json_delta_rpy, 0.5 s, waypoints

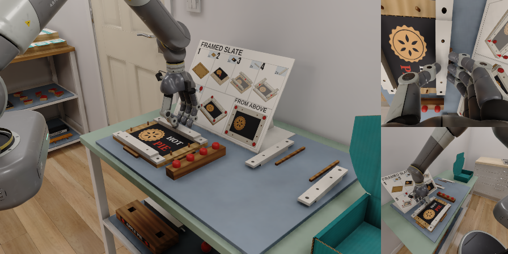R 537 409 62, 2 0 -100, 91 42 1, 14, tips 0 -20 176, 30 17 178, 0 17 178, -30 17 178. Base. Camera 298 -665 563, 22 87 -43, 96 -27 -4

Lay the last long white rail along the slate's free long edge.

{"arm": {"position": {"x": 1.0, "y": -0.9, "z": 16.8}, "rotation": {"roll": 0.0, "pitch": -0.1, "yaw": -0.8}, "grip": 0.11, "thumb": {"thumb_x": 0.0, "thumb_y": -0.9, "thumb_z": 0.8}, "index": {"index_x": 0.0, "index_y": 2.0, "index_z": 0.0}, "middle": {"middle_x": 0.0, "middle_y": 2.0, "middle_z": 0.0}, "ring": {"ring_x": 0.0, "ring_y": 2.0, "ring_z": 0.0}}, "base": {"forward": 0.1, "left": 0.0, "turn_left": 0.0}}
